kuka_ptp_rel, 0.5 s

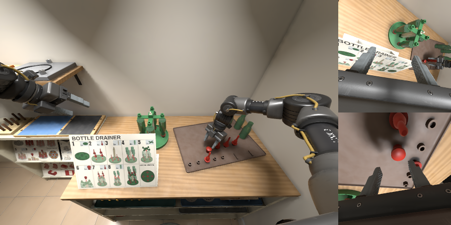R joints 87 44 -111 87 -62 11 19, 524 -332 94, -8 21 -97, -91 -42 -1, 56. L joints 130 58 -108 118 -60 12 -18, 536 284 435, 44 -37 -82, -1 -91 41, 76. Torso joints 857. Base. Head -9 40. Camera 134 -14 713, 75 -12 -65, -15 -99 0

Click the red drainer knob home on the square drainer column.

R: PTP_REL {A1 -2.55, A2 1.25, A3 0.03, A4 -1.34, A5 1.92, A6 0.05, A7 -0.48}
L: PTP_REL {A1 0.08, A2 -0.20, A3 0.07, A4 0.18, A5 -0.05, A6 -0.08, A7 0.34}
